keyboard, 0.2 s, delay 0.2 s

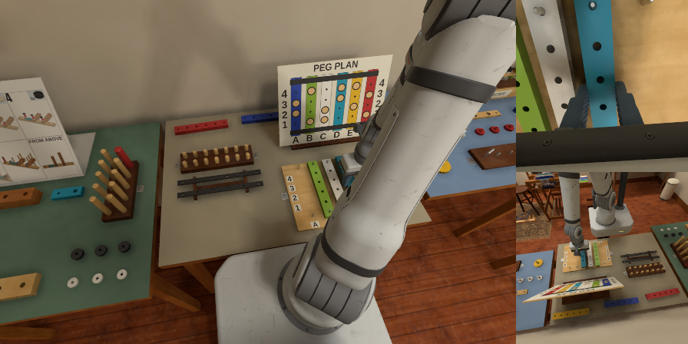R 284 651 399, 0 100 1, 99 0 17, 29. Base. Camera 675, 0 83 55, 100 0 0

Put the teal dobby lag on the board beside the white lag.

> f4 x11
